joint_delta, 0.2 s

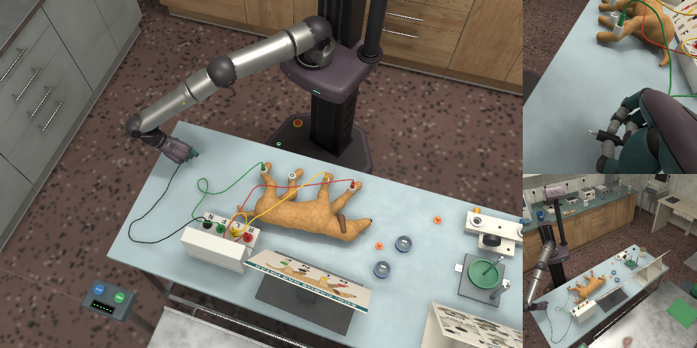R joints 19 82 -23 35 -138 -103 56, 561 -181 29, -34 -4 -94, -11 99 0, 2, tips 18 34 106, 19 57 107, 7 45 63, -10 41 57, -22 42 51. Torso joints 704. Camera 1026 688 1547, -32 -35 -88, -64 77 -7

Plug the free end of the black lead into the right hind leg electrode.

R499499500500500498501498t500502499i500496498m500500500r500502499l501499501
